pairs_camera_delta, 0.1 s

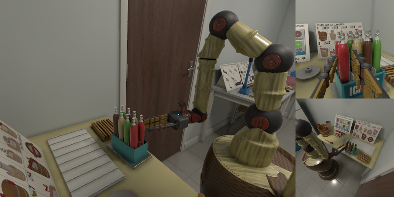R 9 121 726, -90 14 -40, -43 -38 82, 34. Base. Camera 540, 7 -93 -37

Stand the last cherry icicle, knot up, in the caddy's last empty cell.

position x=+10 y=-29 z=+3 rotation rx=+3.5 ry=-0.6 rz=-6.5 grip=+40 | base forward=+0 left=+0 turn_left=+0.0
